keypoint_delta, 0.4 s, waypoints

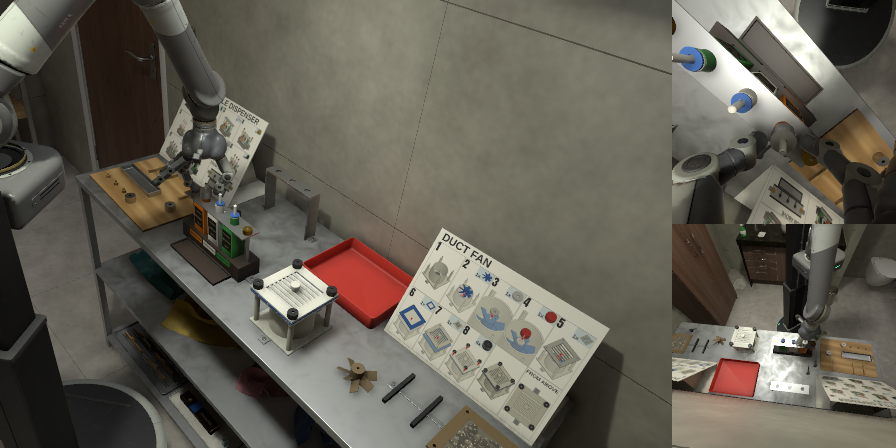R -258 790 1237, 0 100 0, -100 0 6, 38, tips 0 -32 175, 30 125 157, 0 29 178, -30 124 157. Base. Camera 978, 7 57 82, 99 -13 0

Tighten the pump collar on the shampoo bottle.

R500503499485500535514500466t500501500i500500500m500500500r500500500 B500500500
